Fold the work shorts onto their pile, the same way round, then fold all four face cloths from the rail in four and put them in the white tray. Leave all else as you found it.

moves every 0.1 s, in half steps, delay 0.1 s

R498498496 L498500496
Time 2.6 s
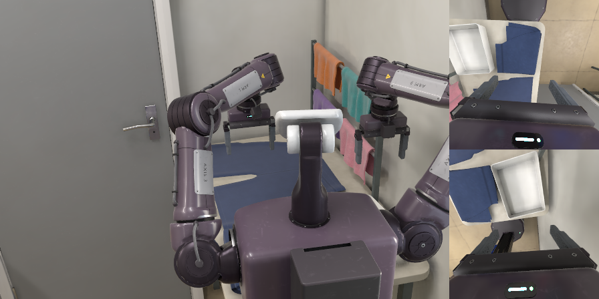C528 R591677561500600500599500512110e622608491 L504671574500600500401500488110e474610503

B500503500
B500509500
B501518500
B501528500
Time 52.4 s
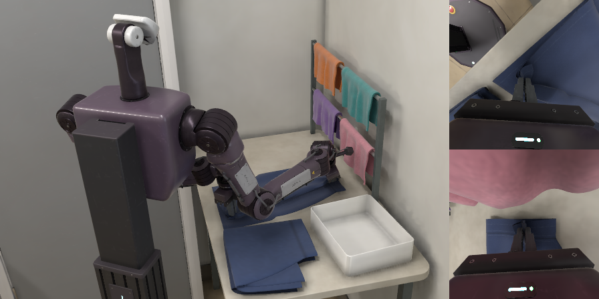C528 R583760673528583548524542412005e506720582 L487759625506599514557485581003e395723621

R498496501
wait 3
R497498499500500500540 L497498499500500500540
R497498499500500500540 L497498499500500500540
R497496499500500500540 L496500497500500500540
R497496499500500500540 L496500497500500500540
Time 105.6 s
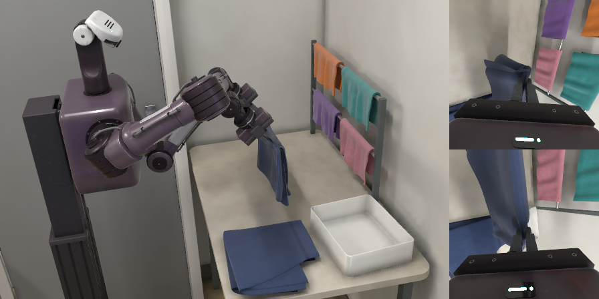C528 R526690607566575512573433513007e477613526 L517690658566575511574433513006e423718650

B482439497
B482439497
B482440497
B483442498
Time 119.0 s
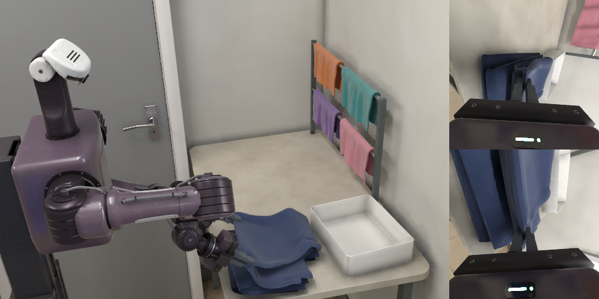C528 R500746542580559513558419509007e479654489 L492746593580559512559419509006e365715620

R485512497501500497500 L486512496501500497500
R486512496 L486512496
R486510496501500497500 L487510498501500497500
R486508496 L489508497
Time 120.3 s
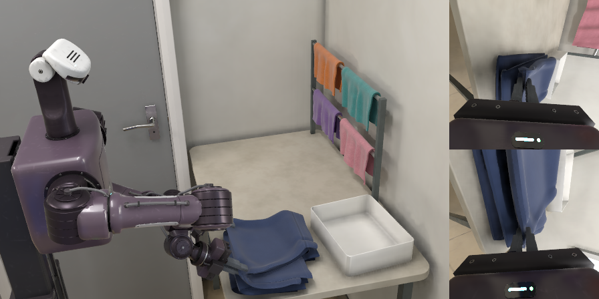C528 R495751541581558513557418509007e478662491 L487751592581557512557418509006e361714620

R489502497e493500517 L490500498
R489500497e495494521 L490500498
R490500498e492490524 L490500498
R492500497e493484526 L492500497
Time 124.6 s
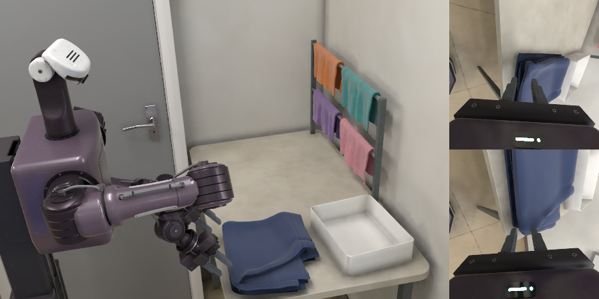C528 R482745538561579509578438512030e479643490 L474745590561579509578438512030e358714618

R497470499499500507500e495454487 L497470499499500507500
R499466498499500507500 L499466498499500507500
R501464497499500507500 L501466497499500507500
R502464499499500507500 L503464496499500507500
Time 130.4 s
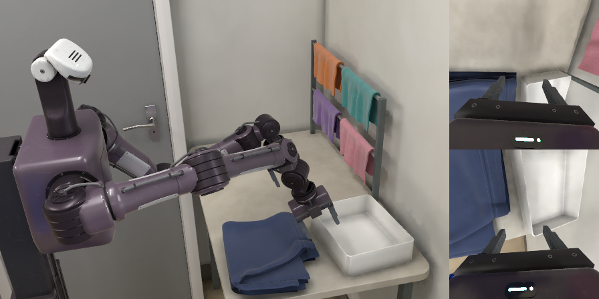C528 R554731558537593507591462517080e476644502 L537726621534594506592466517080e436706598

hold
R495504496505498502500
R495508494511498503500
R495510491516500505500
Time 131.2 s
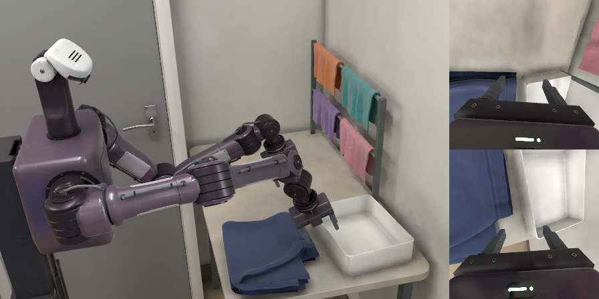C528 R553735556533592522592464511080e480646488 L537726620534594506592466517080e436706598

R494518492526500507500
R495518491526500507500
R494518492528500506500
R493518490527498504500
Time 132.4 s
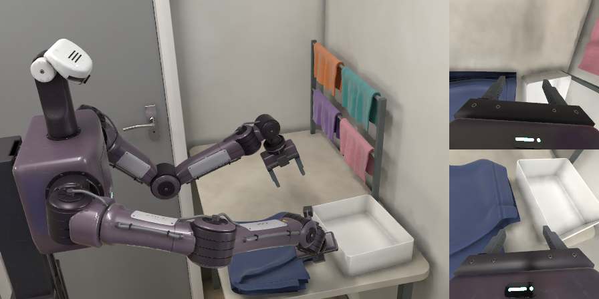C528 R551746552523572566596473495080e478664463 L537726620534594506592466517080e436706598

R496500497503500501500
hold
hold
hold
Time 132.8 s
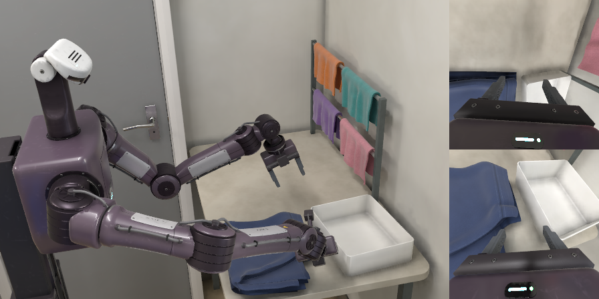C528 R551747552523570567596474494080e478665463 L537726620534594506592466517080e436706598

hold
R498498501
R499498503
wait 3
R490498498501500502460
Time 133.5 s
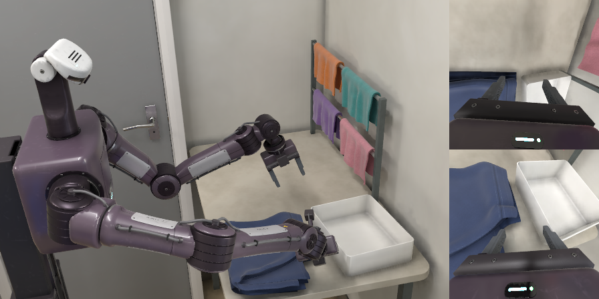C528 R551747552523570567596474494080e478665464 L537726620533594506592466517080e436706598

R486498499501500502460
R485500497504500503460
R482502496505498504500
R479504495503498505500
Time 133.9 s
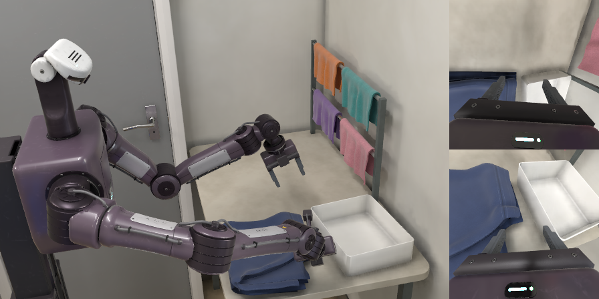C528 R549747552521570569597476494075e477665461 L537726620534594506592466517080e436706598

R482504496503498505460
R485506497503500505460
R487506500503500505460
R487506505505498504500
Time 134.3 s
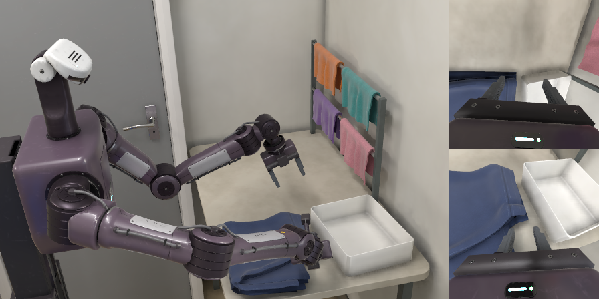C528 R545749551518569570598481494040e477667460 L537726620533594506592466517080e436706598

R488508507
R489512508502500504500
R488510511
R490510512501500502500
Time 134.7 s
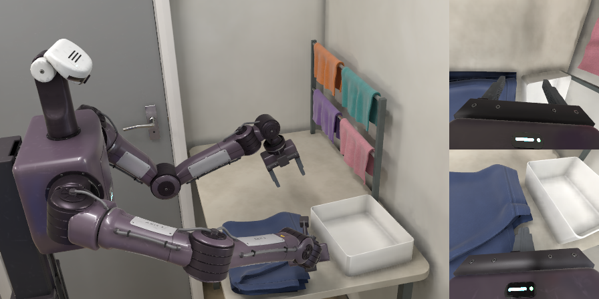C528 R543751553515568572599484495000e477669461 L537726620534594506592466517080e436706598

R491510514
R493510513501500502500
R494506510501500502500
R496502505
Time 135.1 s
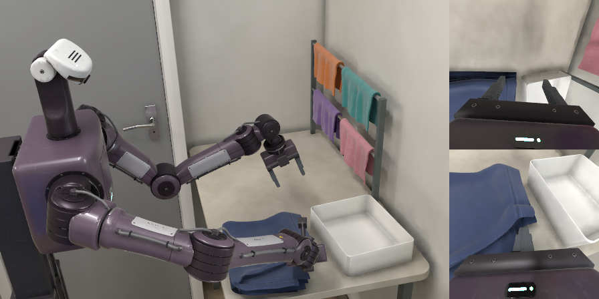C528 R542754556514567572599485495000e477671464 L537726620534594506592466517080e436706598

hold
hold
R495502503
R495504507
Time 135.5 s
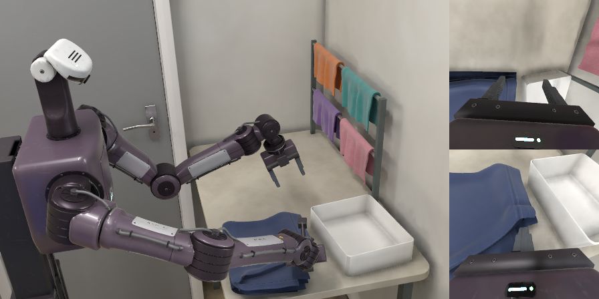C528 R542754556514567572599485495000e477671464 L537726620534594506592466517080e436706598

R493506513
R492506515
R493502517
R494500519
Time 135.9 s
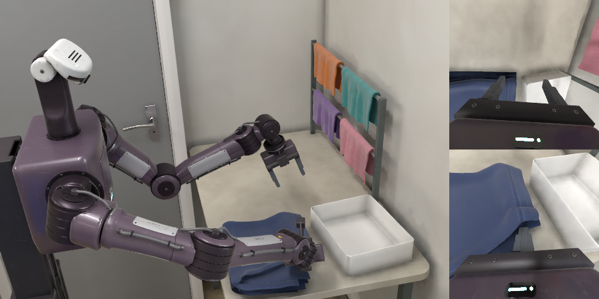C528 R541756560514567573599485495000e477672466 L537726620534594506592466517080e436706598

R493500522
R492500524
R492498524
R491498525
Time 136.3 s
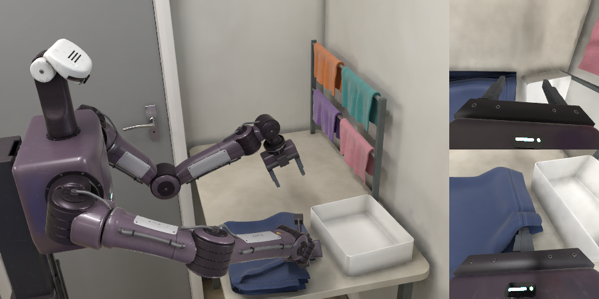C528 R540756564514567572599485495000e477673470 L537726620534594506592466517080e436706598

R492498524
R494498523
R493498522
R494498519
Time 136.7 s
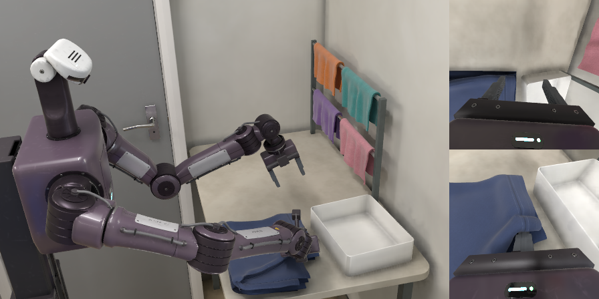C528 R539756569514567572599485495000e477673473 L537726620534594506592466517080e436706598

R493498517
R496498514
R495498507
hold
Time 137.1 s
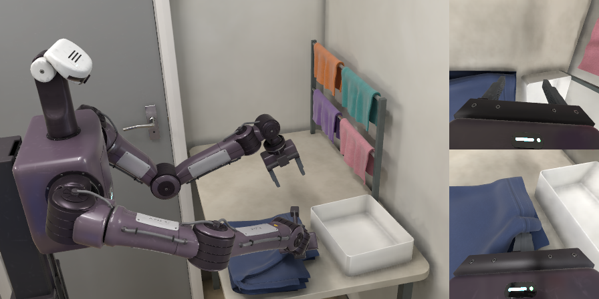C528 R538756572514568572599485495000e477674475 L537726620533594506592466517080e436706598

hold
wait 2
R500500500
R503498501
R507498501502500499500
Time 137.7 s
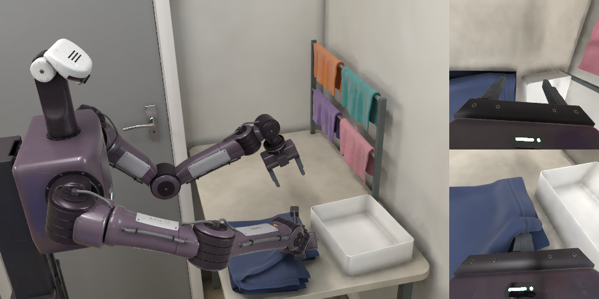C528 R539756573514567572599485495000e477674476 L537726620534594506592466517080e436706598

R510498502501500497500
R512496501500502496500
R515496503500502496500
R517496502500502496500
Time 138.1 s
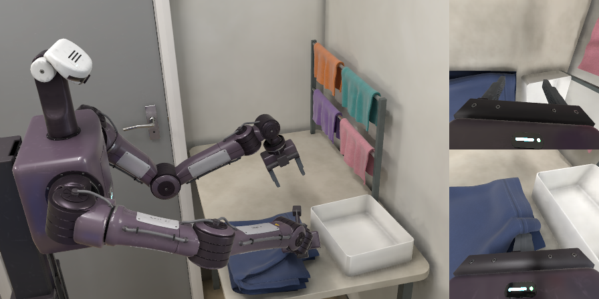C528 R542756573516567573598483494000e477674478 L537726620533594506592466517080e436706598

R517496502500502496500
R519494501500502496500
R517494502500502496500
R519494501500502496500
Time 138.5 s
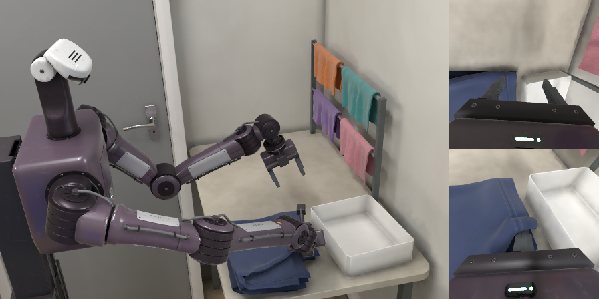C528 R547755574519566572598480493000e476675482 L537726620534594506592466517080e436706598

R518494500500502496500
R518494500500502496500
R517494498500504496500
R514494497
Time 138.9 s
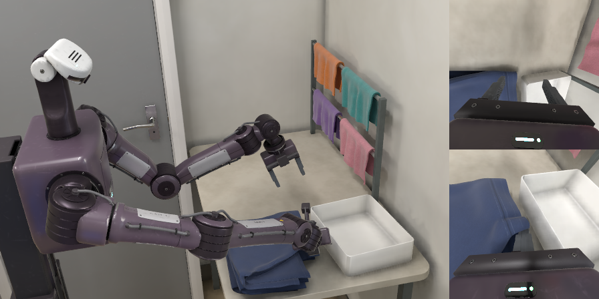C528 R551754575522566572597477491000e476675486 L537726620533594506592466517080e436706598

R514494497501502497500
R512494496500502496500
R509494495
R507492496501500497500
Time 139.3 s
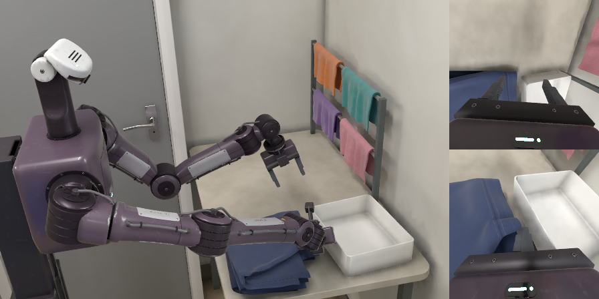C528 R555754574525565572596475490000e475675489 L537726620534594506592466517080e436706598

R501494497
hold
hold
hold
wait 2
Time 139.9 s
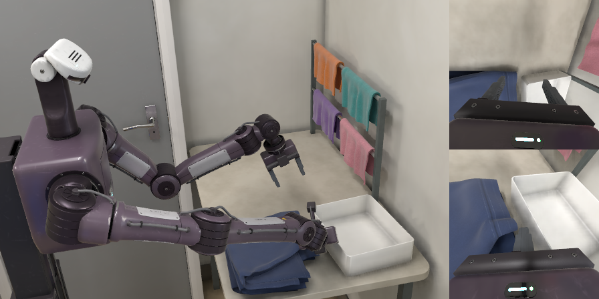C528 R556753574525565572596474490000e475675490 L537726620534594506592466517080e436706598

R493496495
hold
R494496497
hold
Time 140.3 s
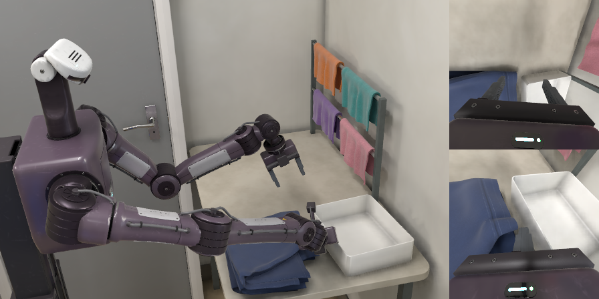C528 R556753574525565572596474490000e475675489 L537726620534594506592466517080e436706598

hold
R496496493500500500535
R497494486
R497494481
R496494480
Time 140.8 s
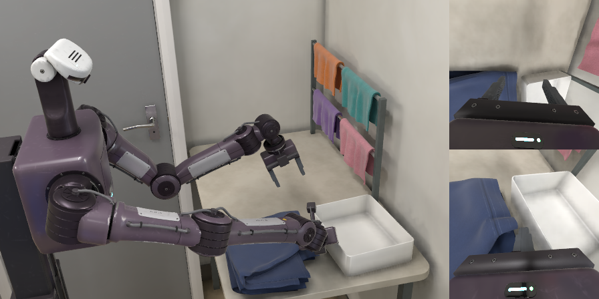C528 R556753573525565572596474490009e476675487 L537726621534594506592466517080e436706598

R494492480
R497492477
R495494478
R492494477501500502500e504490486
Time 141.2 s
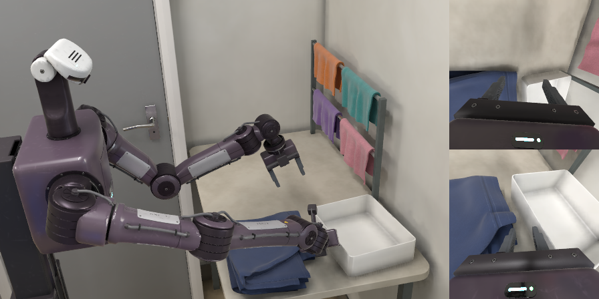C528 R556752568525565572596474490035e477674481 L537726620534594506592466517080e436706598

R491494478499498503500e504490491
R490492481500498504500
R488494481500498504500
R486494482500498504500
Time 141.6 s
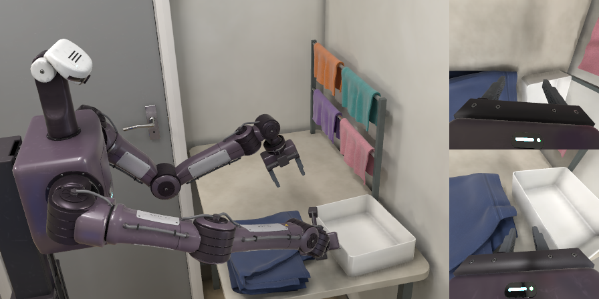C528 R555751564523565572597477491035e478671477 L537726620533594506592466517080e436706598

R487496484
R488496490499498503500
R492496493
hold
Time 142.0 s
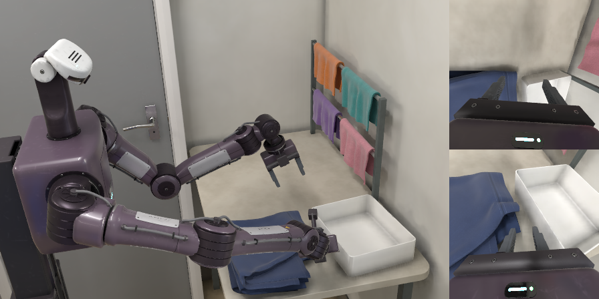C528 R553750561520566572597479492035e478670474 L537726620534594506592466517080e436706598

hold
hold
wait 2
R498500501
hold
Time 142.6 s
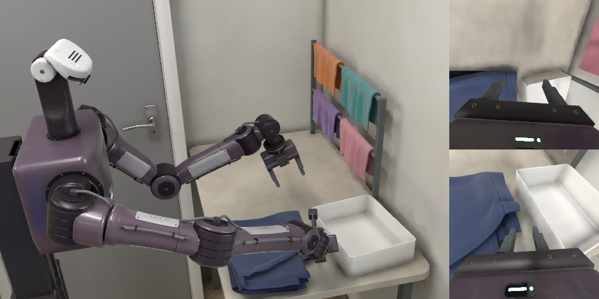C528 R553751561520566572597479492035e478671474 L537726620534594506592466517080e436706598

hold
hold
R495502503500500500496
R492506506501500502500
R489510510
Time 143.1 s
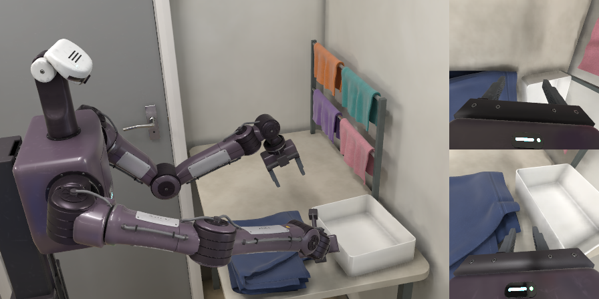C528 R553752562520566572598479493035e478671475 L537726620534594506592466517080e436706598

R489510513499500503506
R488510515
R488510515501498502500
R489508517501498502500
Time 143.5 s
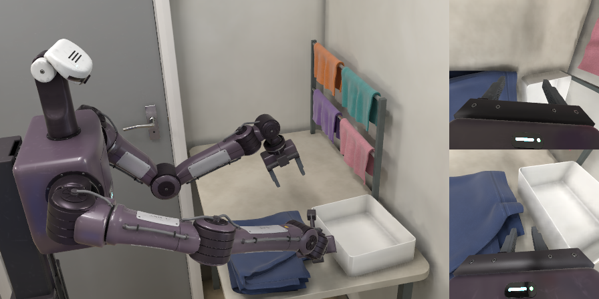C528 R551754565518567572598481493031e477673479 L537726620534594506592466517080e436706598

R490504519
R488502524
R489502526
R489502526
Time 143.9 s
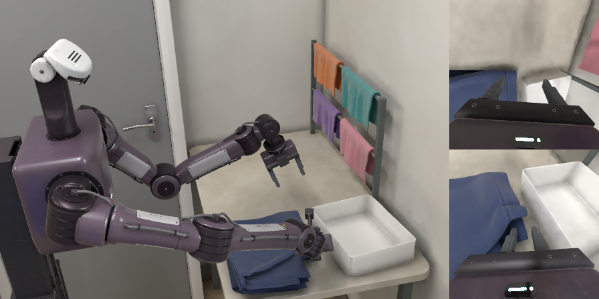C528 R549755569517567572598482493031e477674483 L537726620534594506592466517080e436706598

R487502527
R489502526
R488502529
R487502527
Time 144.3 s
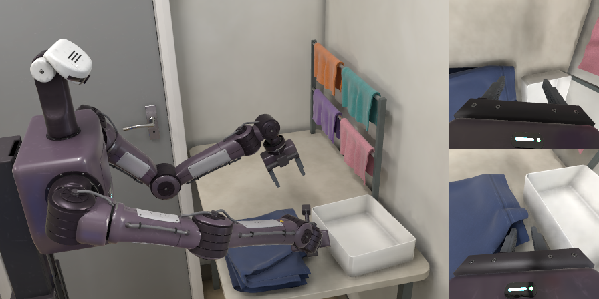C528 R548756575517567572598482493031e476675488 L537726620534594506592466517080e436706598

R488502524
R490502523
R490502523
R490502519
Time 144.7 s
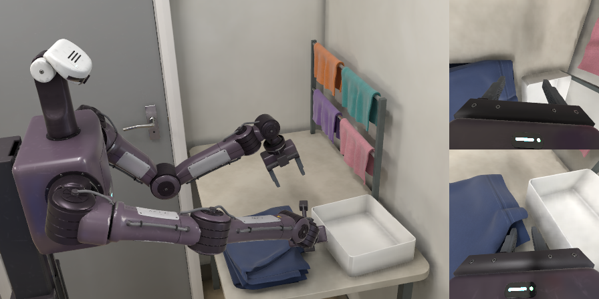C528 R547756580517567572598482493031e475676492 L537725620534594506592466517080e436706598

R489502517
hold
hold
hold
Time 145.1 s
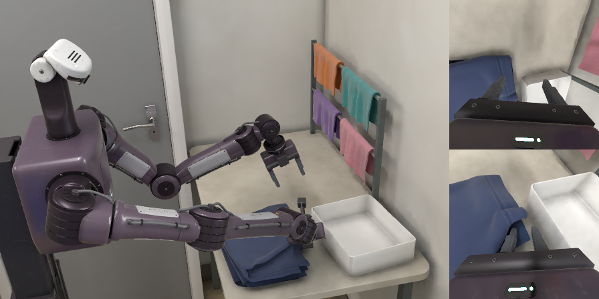C528 R547756583517567572598482493031e474676494 L537726620534594506592466517080e436706598

hold
R494494492
R493486483
R499476471500500500500
R497472465
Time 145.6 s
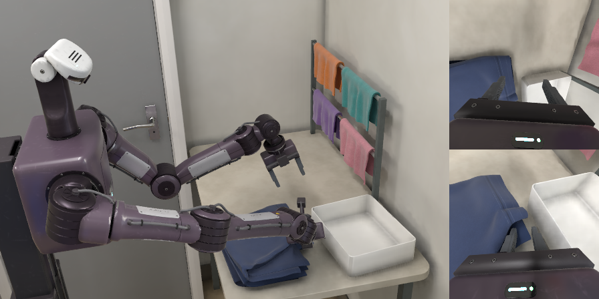C528 R546754581517567572598482494031e476674488 L537726621533594506592466517080e436706598

R499468464497500499500
R499468464492500497500
R499470464486500494500e510458477
R499470464479500491500
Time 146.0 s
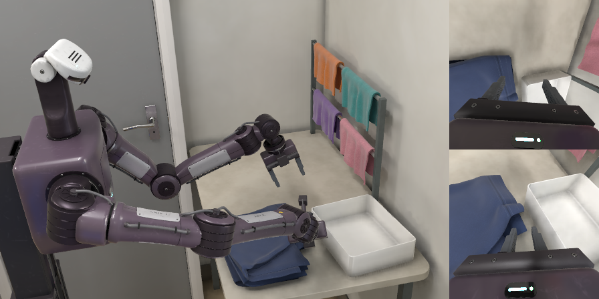C528 R547748573518570569598480494031e479667479 L537726620534594506592466517080e436706598

R499468464477502490500
R500470466477502492500
R501472468479500491500
R500474470480500492500 L497498499
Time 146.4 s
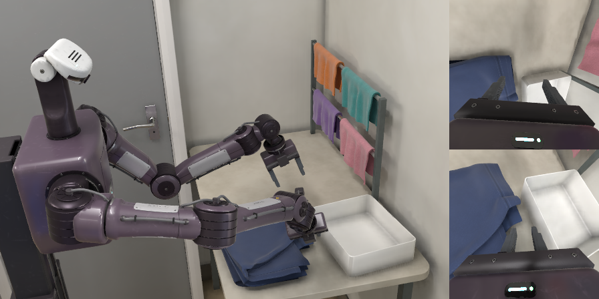C528 R547741566525579557596472497031e480657475 L537726620534594506592466517080e436706598

R500478475481502494500
R501480477483502493500
R499482480486500494500
R501486484488500495500
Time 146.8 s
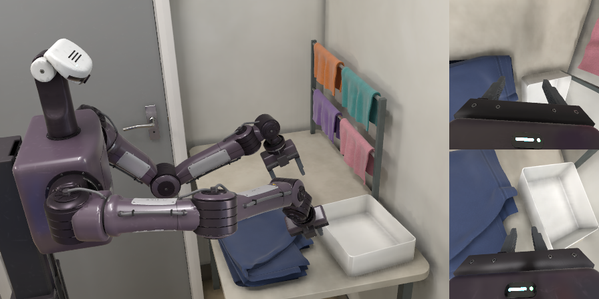C528 R548737561529584545594467501031e481651475 L537726620533594506592466517080e436706598

R500492491492500497500
R496496497497500499500
hold
hold
